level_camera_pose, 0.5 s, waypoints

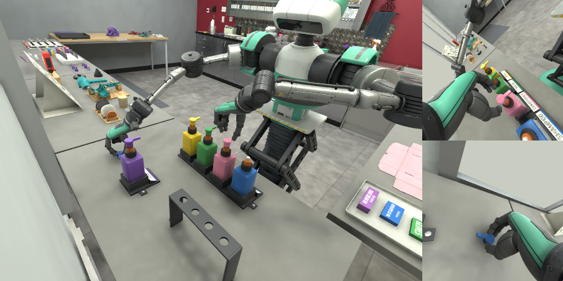R -344 535 710, -3 100 -1, -98 -3 -18, 21, tips 15 27 124, 24 63 125, 6 63 125, -9 40 61, -21 40 55. L 86 338 592, -3 100 4, 56 4 -83, 41, tips 15 -19 124, 24 -75 125, 6 -75 125, -10 -40 66, -21 -39 60. Base. Camera 561, 4 53 84, 100 -8 0
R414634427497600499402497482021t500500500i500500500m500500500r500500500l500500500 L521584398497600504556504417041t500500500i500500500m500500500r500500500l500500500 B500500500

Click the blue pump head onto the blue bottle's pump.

R424618424497600498406497467006t501514496i499493498m499494497r500501497l500501496 L515581376498600502556502417041
